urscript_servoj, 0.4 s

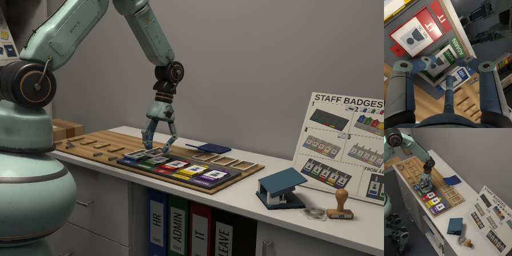R joints 12 30 110 -3 50 -127, 364 -98 74, -30 -1 -95, -44 89 13, 47, tips 0 -35 146, 22 13 144, -27 20 146. Torso joints 281. Base. Camera -708 -1054 477, 78 58 -23, 60 -80 2
servoj([0.2071, 0.5169, 1.9248, -0.0573, 0.8741, -2.2135])
rq_move(170)
set_thumb([0.000, -0.035, 0.146])
set_index([0.022, 0.013, 0.144])
set_middle([-0.027, 0.020, 0.146])
set_torso([0.281])
set_base([0.000, 0.000, 0.0000])

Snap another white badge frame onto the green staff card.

servoj([0.2080, 0.5292, 1.9379, -0.0597, 0.8541, -2.2113])
rq_move(196)
set_thumb([0.000, -0.029, 0.145])
set_middle([-0.022, 0.013, 0.144])
